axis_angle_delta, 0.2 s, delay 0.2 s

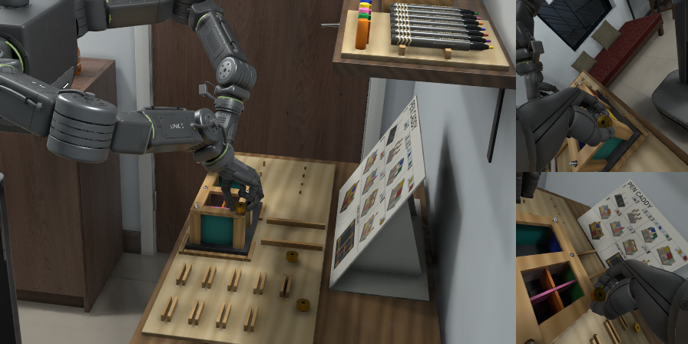R 531 -89 120, -2 -1 -100, 90 43 -2, 18, tips 12 24 104, 20 55 106, 5 55 105, -8 36 47, -18 35 43. L 443 94 119, 0 3 -100, 19 98 3, 18, tips 15 -25 104, 20 -55 105, 5 -56 104, -8 -36 47, -18 -35 42. Base. Camera 726 -1442 868, -11 89 -44, 99 14 4

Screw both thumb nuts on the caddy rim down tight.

right position: 0.1 0.1 0.1; rotation: 0.00 -0.03 -1.00 43.1; gripper: 1.8; thumb: -0.1 -0.1 0.0; index: 0.0 0.1 0.0; middle: 0.0 0.0 0.0; ring: 0.0 -0.1 0.1; little: 0.0 0.0 0.0
left position: 0.1 -0.2 0.2; rotation: -0.03 0.02 -1.00 46.2; gripper: 1.8; thumb: 0.0 0.1 0.0; index: 0.0 -0.1 0.0; middle: 0.0 -0.1 0.0; ring: 0.0 0.1 0.0; little: 0.0 0.0 0.1
base: 0.0 0.0 0.0
